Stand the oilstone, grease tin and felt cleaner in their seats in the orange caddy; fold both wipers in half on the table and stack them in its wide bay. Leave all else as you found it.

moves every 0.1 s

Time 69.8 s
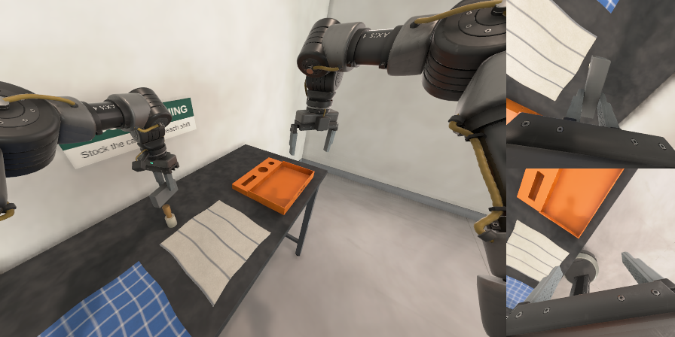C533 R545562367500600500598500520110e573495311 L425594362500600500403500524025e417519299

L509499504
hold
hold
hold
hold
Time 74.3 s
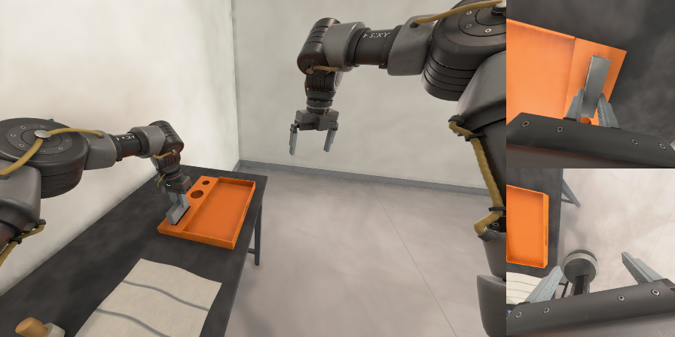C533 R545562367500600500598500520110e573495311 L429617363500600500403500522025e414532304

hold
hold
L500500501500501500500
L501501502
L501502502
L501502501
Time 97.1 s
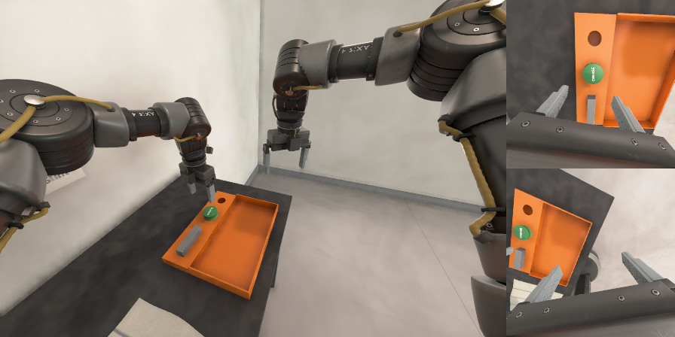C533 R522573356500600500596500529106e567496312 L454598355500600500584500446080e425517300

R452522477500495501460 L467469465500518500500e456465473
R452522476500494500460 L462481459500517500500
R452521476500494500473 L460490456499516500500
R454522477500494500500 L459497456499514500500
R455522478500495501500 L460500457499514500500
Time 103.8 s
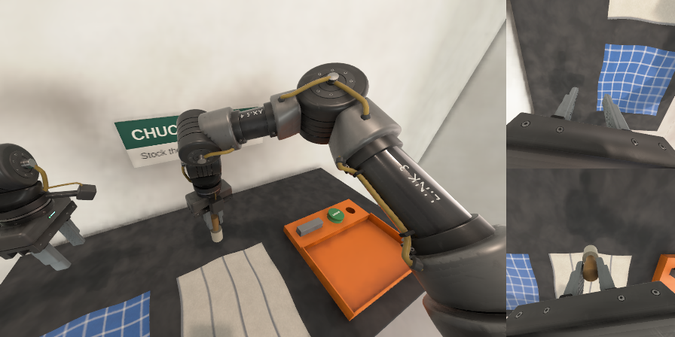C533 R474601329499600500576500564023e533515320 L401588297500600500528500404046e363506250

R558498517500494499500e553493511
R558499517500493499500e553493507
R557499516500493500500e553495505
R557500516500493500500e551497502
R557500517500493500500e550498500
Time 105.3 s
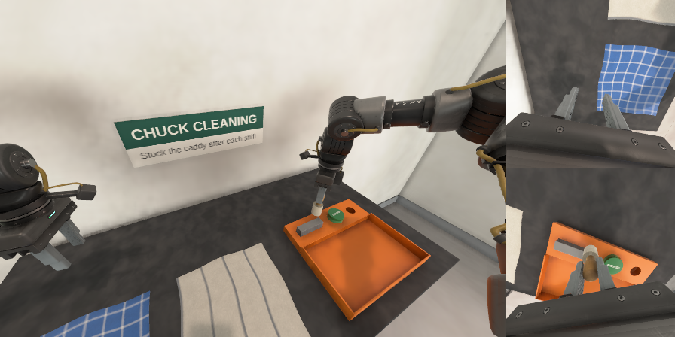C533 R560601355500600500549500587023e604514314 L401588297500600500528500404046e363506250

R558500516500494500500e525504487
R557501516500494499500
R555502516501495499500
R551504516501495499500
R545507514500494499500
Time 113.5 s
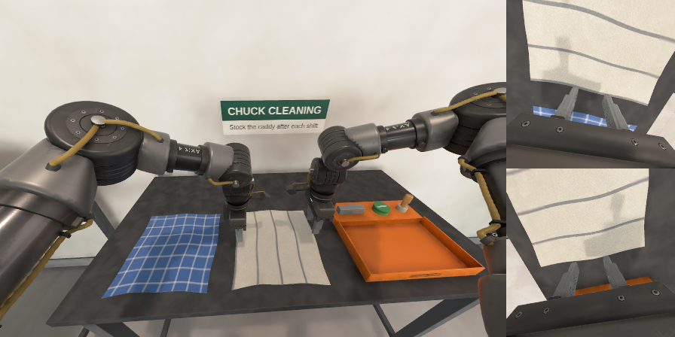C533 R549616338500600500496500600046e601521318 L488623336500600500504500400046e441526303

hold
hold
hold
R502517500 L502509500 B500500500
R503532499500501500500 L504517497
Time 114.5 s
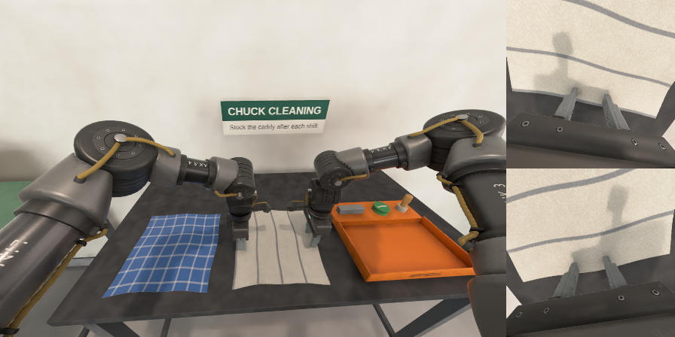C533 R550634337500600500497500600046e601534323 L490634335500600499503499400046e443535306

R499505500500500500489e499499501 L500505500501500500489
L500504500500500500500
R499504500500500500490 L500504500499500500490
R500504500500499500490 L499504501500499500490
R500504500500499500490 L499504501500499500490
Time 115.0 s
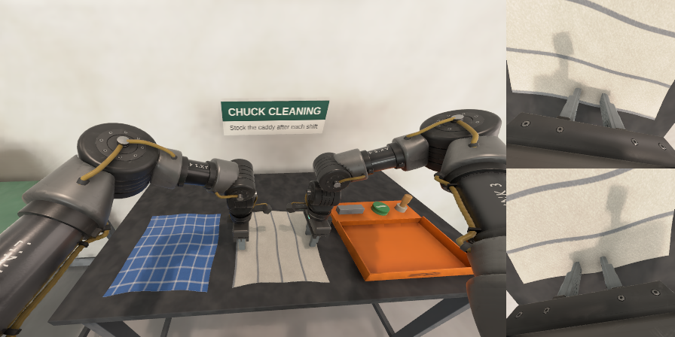C532 R550634338500600500496500600036e600533324 L490634335500600500504500400036e443535307

R500504500499499500490 L499504501500499500490
R500504501500499500490 L500504501500499500490
R500504501500499500490 L500504501500499500490
R500504501500499501490e504508500 L500504501499499500490
R501504501500500501491e503509500 L500504502499499500491
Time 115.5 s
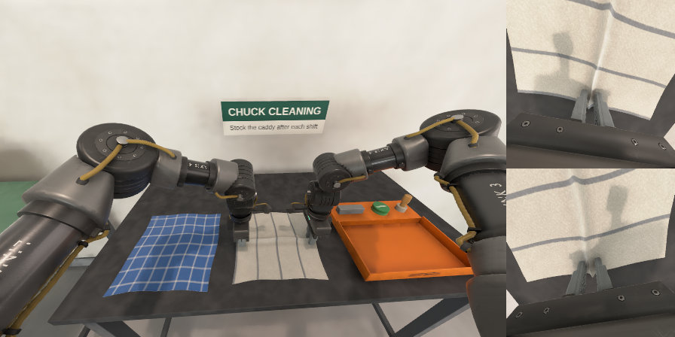C532 R550634338500600500494500600018e601534324 L490634335500600500505500400014e443535307

R501503502500500500491e504506500 L500504502500500500493
R501499501e501502500 L500499501500500499495
R500495501499500500495e503501499 L500495500
R500495501 L500495500
hold
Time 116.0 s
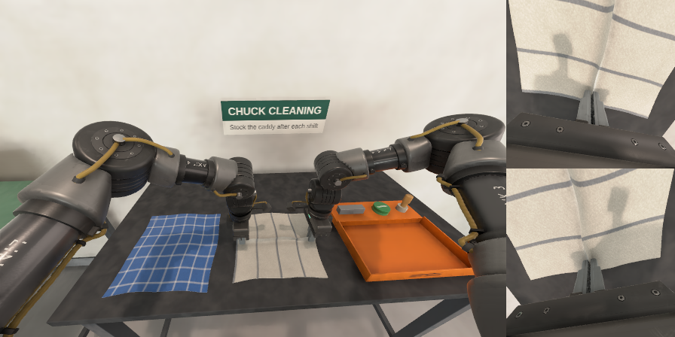C533 R550633337500600499495501600003e602535323 L490633335500600500506500400003e443534306

hold
hold
hold
hold
hold
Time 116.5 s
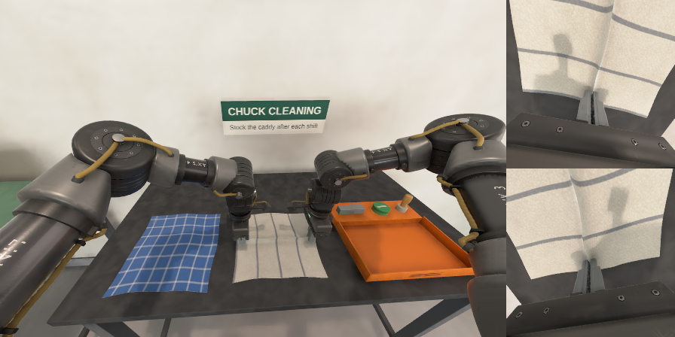C533 R550633338500600500495500600003e602535323 L490633335500600500506500400003e442534306

hold
hold
R499486511 L500487512
R499472523 L499472523
R498459531 L499459531
R498453531 L498453531
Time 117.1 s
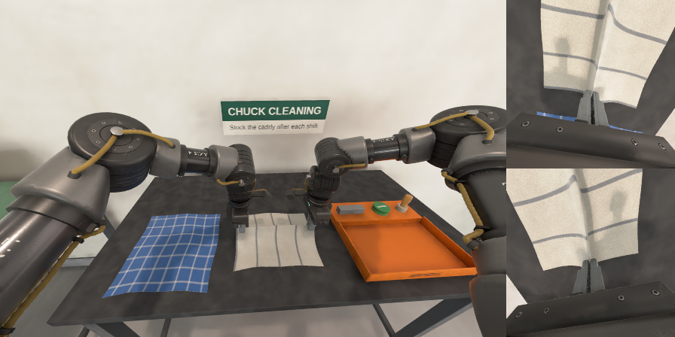C533 R550623345500600499494501600003e601530322 L490623342500600500506499400003e445530305

R498448527 L499449527e521473488
R499447521e489467491 L499447521
R499450515e487463488 L500450515
R500455511e487465488 L500455511
R499464508 L499465508
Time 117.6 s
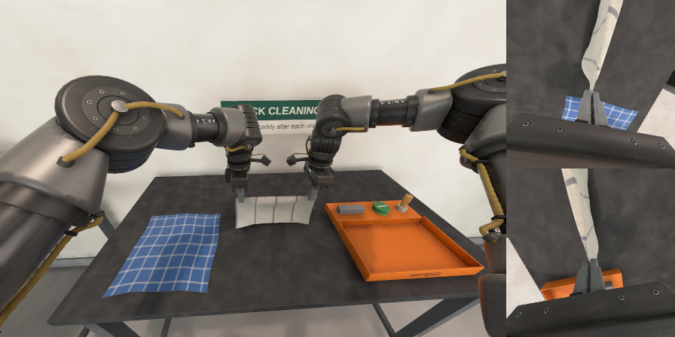C533 R550598355500600500494500600003e596513317 L489598353501600500506500400003e454518299

R499475505 L499475505
R501500494 L500500495500500501500
R501522483 L500523483
R501538472 L501538471
R501542465 L501541465
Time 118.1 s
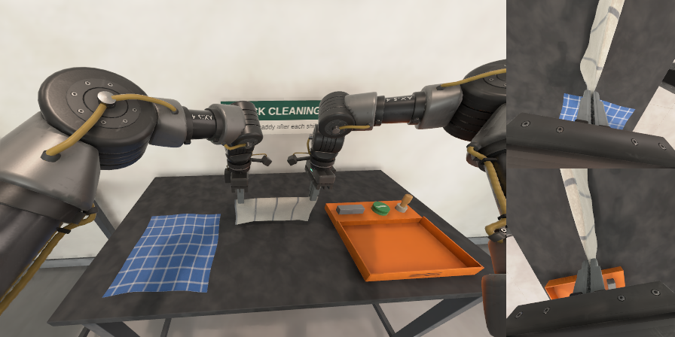C533 R550600350500600500494500600003e598514317 L489601348499600500506500400003e450517299

R502541459 L502540459
R502538457 L502538457
R502537455500500500500 L502537455
R502536455 L502536456e487516507
R502534458 L501534458e492516506
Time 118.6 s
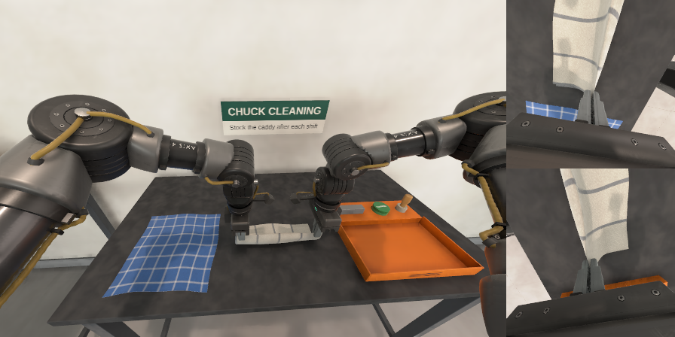C533 R551620329500600500495500600003e605526319 L490620327500600500506500400003e439525304

R501531461 L501531461e497515505
R501525467 L501525467e498516505
R501519474500500500528 L501519474500500500528e500513504
R501512485 L501512484e501507502
R500506494 Le500504501
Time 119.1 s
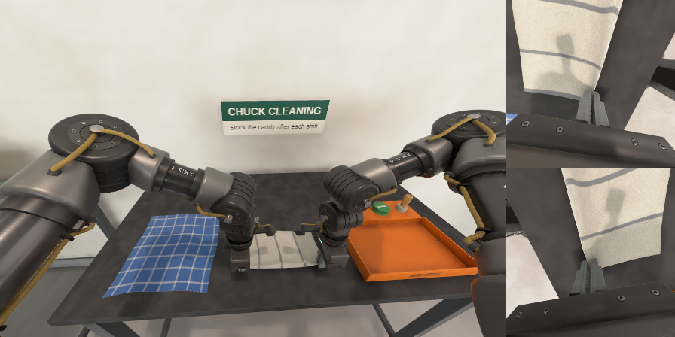C533 R551632315500600500495500600012e604533322 L491632312500600500506500400011e438531306

L500501499
hold
hold
L500500500
hold
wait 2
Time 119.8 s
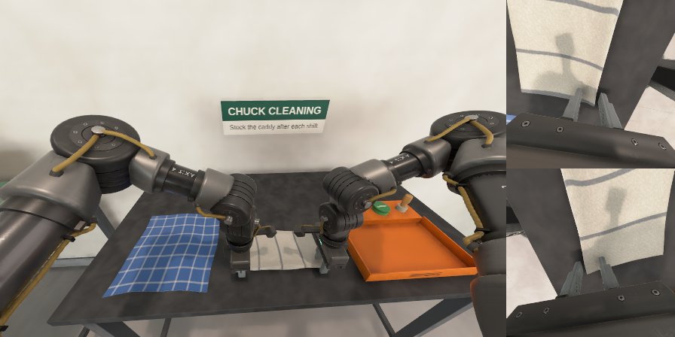C533 R551632314500600500495500600031e604533322 L491632312500600500506500400031e438532306

R498482500 L497482500
R492467501 L492467501500501500500
R474467504 L475467505
R456480508e457479511 L456480508e459482492
R444491512499501500500e444487516 L443492513e450489491
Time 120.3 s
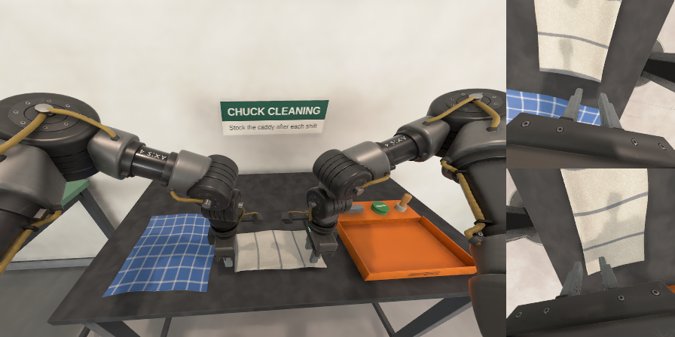C533 R539621317500600500495500600031e596524323 L479621314500600501505501400031e428523303

R439497514499501500515e441493516 L439498515499501499515e448494490
R440500512e442499514 L441500514
R442500511e443501510 L443499512
R442500511e445503507 L442499512
R442500512501501500500e446503503 L442500512
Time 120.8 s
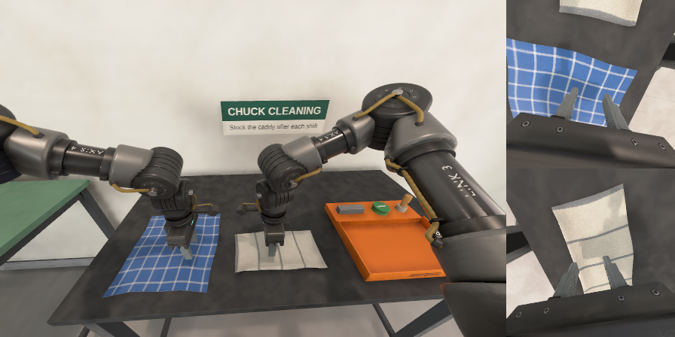C533 R510620323500600499496501600046e566523328 L450620321501600500504500400046e403522297

R442500512e447503500 L441500513
R441500512e446504497 L441500513500501501500
R442500512e448505494 L442500513
R442500512500501501500e448506491 L443500513
R443500512 L444500512e470508483
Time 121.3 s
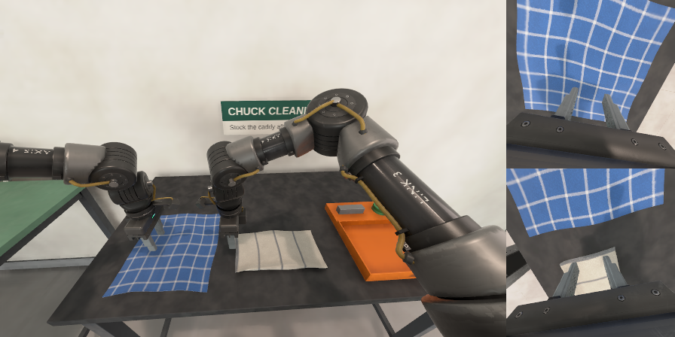C533 R480620329500600499497501600046e539525326 L420620327500600500503500400046e385522287

R446501511 L446501512e471513485
R453505510 L452505510
R464508508 L463508508
R480507505 L480507504500501501500
hold
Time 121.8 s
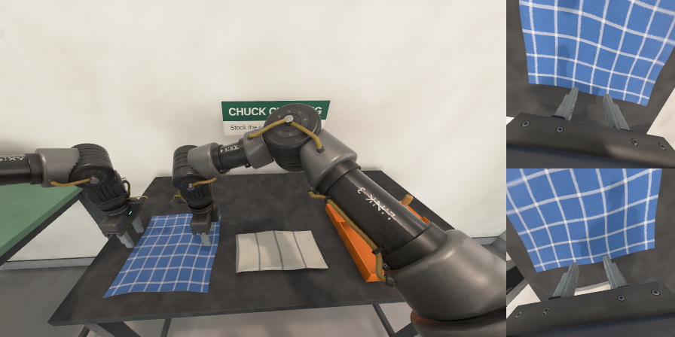C533 R462623333500600499498501600046e519530320 L402624331500600499502499400046e376528282

R501500501 L501499501
hold
hold
hold
R501510500 L501511498
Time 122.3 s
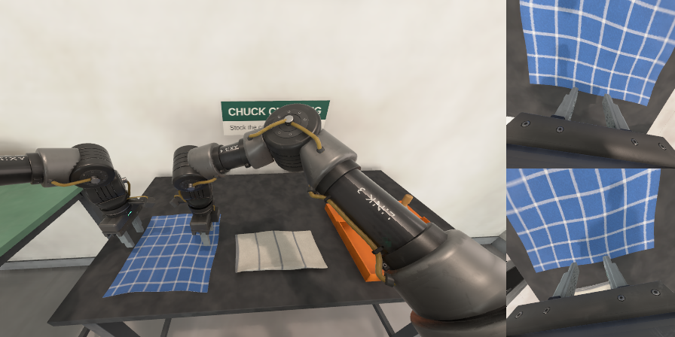C533 R462623333500600500497500600046e519531320 L402623331500600500502500400046e376528283

R503520500 L502520496500499500500e492522501
R503525500500499500500 L501524495e492523501
R501522500 L499522497
R500517499 L500517499
R501512499 L501513499
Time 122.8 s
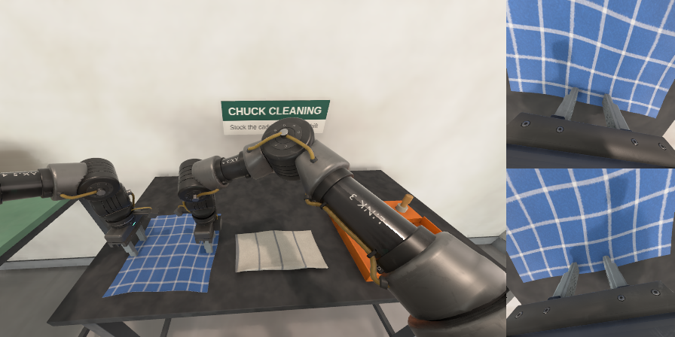C533 R463634332500600500497500600046e519537322 L403634330500600499503499400046e374536284

R501507500 L501507500
R500504500500500500489 L501505500500500500490
L500505500500499499500
R500504500500499500490 L500505500500499499490
R500504500500499500490 L500505500500499499490
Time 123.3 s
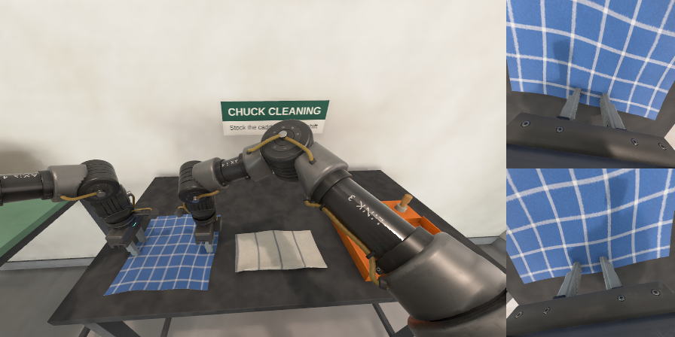C532 R463634333500600500496500600036e518538322 L402634330500600500504500400036e373537284

R500504501500499500490 L500505500499499500490
R500504501500499500490 L500505500499499500490
R501504501500499500490 L500505500500499500490
R501504501500499499490 L500505500500499499490
R500504502500500499491 L500505500499500499490
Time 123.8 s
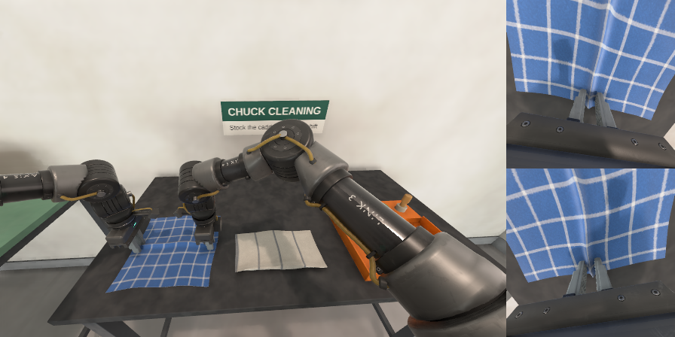C532 R463634333500600500494500600010e518538322 L402634330500600500506500400014e373537284

R500504502500500500492 L500505501499500499491
L499504501500500500493
R500499501500500500495 L499500500500500500495
R500495501 L499496500
R500495501 L500495500
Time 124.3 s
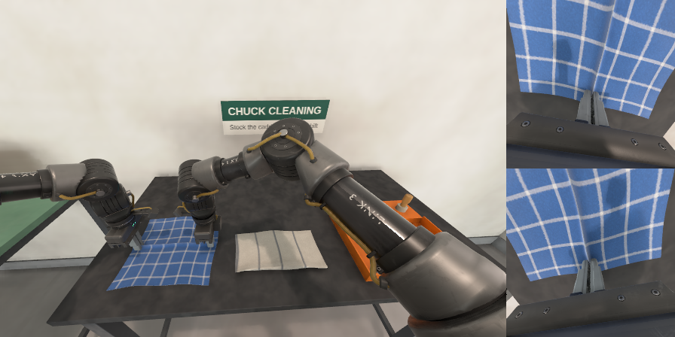C533 R463633332500600500495500600003e519537321 L403633330500600500505500400003e373537283

hold
hold
hold
hold
R500498502 L499498502
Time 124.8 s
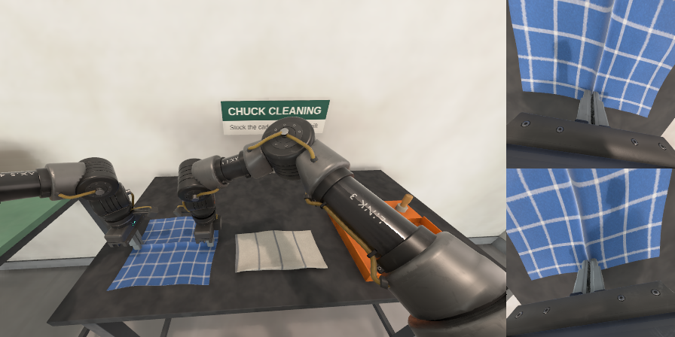C533 R463633332500600500495500600003e519537321 L403633330500600500505500400003e373536283

R500486511 L499486512
R499472523 L499472523
R499460530 L500460530
R500454531e493474488 L500454531
R499448527e492471485 L499449527
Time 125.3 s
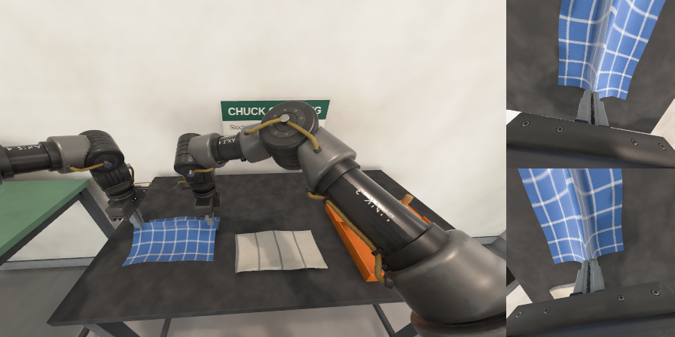C533 R463616345500600500495500600003e517529318 L402616342500600500505500400003e380529286

R499447521e490472483 L499448521
R499450515 L499450515
R500456511 L500456511e522474501
R500464508 L500464508e520476500
R500475504 L500475505e516480498
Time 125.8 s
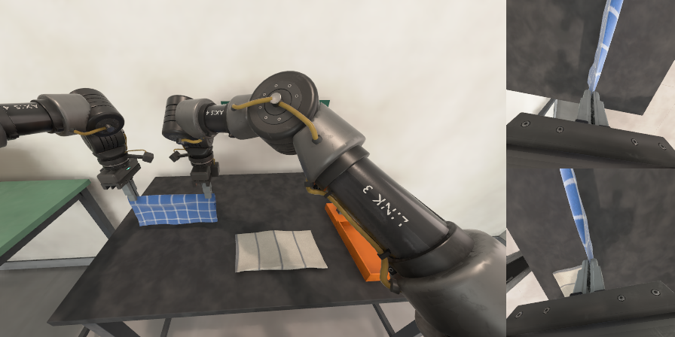C533 R462594351500600500495500600003e513518311 L402594349500600500505500400003e391516288

R501500494 L500499494e498493495
R501523483 L500523482e480506491
R501539472 L500539471
R501542465 L501542465
R501540460 L501540460
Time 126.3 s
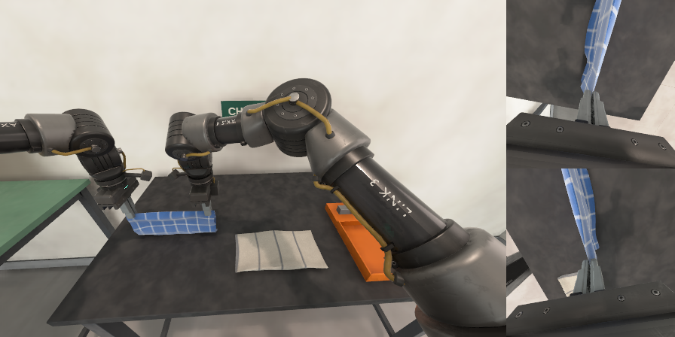C533 R463607340500600501495499600003e519520315 L402607337500600500505500400003e382518283

R502538456 L502538457
R503536455e505517510 L502537455
R503536456e501517507 L502536455
R502534459 L502533458
R502531462 L502530462
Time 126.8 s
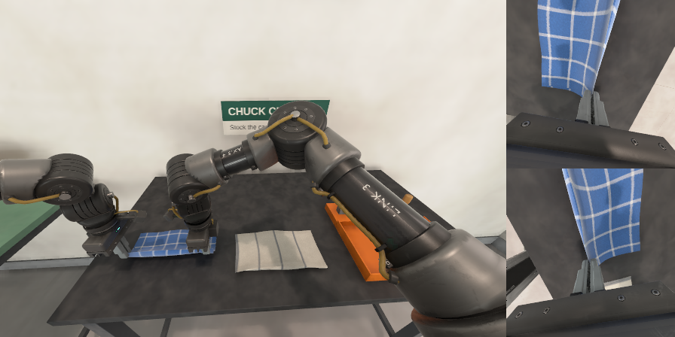C533 R464625318500600501495499600003e521529320 L403625315500600500505500400003e368528275

R502525467 L502525468
R502520473499500500528 L501520474500500500527
R501512485 L501512484
R501506494
hold
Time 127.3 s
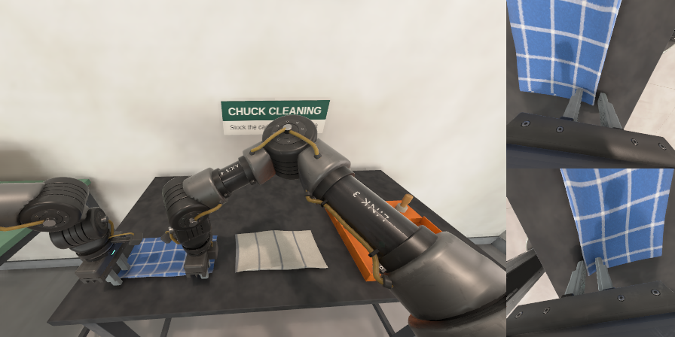C533 R464632309500600500495500600027e518536321 L404632306500600500505500400030e363534272

L500500501
hold
hold
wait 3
R498491498 L500491498
R497482497 L498482497
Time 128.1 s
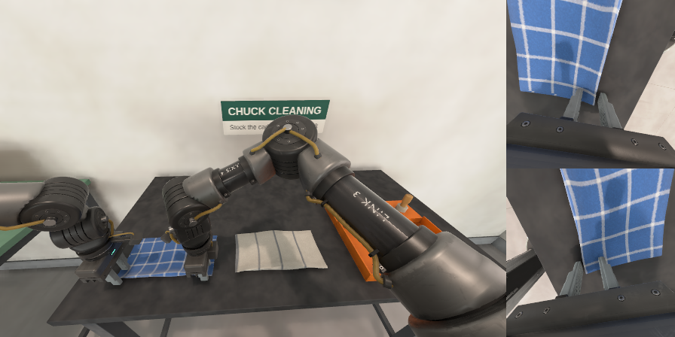C533 R464631309500600499495501600031e518535321 L404631306500600500505500400030e363533271

R496476496 L498476496500501500500
R497478496500501500500 L498478495
R498486497 L499486497
hold
hold
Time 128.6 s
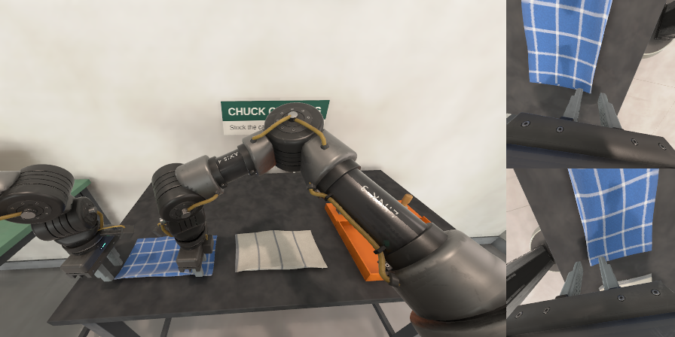C533 R462623308500600500496500600031e518530320 L403623305500600500505500400030e361529268

hold
hold
R502512501e498505501 L504512503500501500500
R503523503501501500500 L506524506
R502527504 L505527505
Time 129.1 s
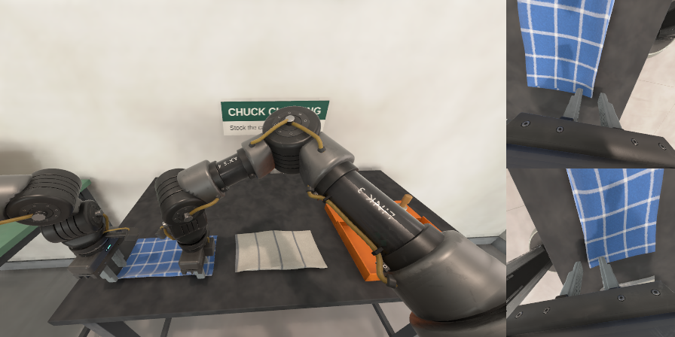C533 R463628308500600500496500600031e518533320 L404628306500600500504500400030e363532271

R501521503500501500470 L502521503500500500470
R500512500 L501511500
L501504499
hold
hold
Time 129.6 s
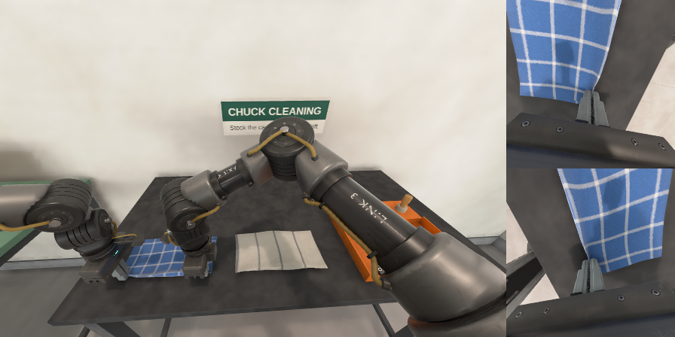C533 R463633309500600500497500600002e517537321 L405633307500600500504500400002e363535273

R500502500
R500501500
R500497500 L499496500
R500493500 L499492500
R501493500 L500492500
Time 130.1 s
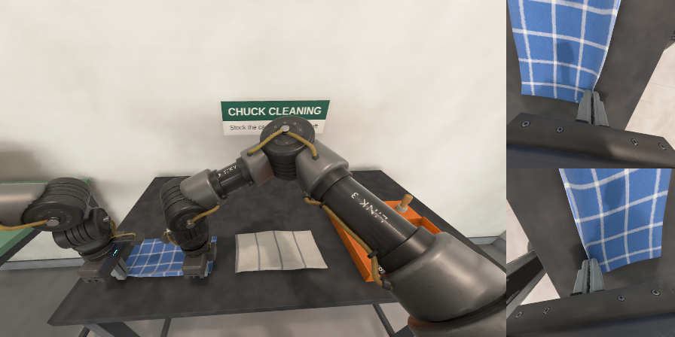C533 R463632309500600500497500600002e517536320 L404632307500600500504500400002e363534272

R501496499
hold
hold
hold
R500483504 L500483504
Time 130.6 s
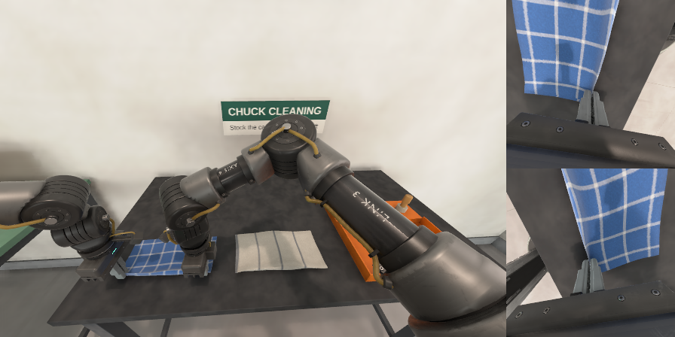C533 R463631309500600500497500600002e518535320 L405631307500600500504500400002e363534272

R500465508 L500465508e505476495
R500450511 L501450511e507467492
R501447511 L501446511e509467492
R500445513 L500444513e510468492
R499444514 L500444513e513466492
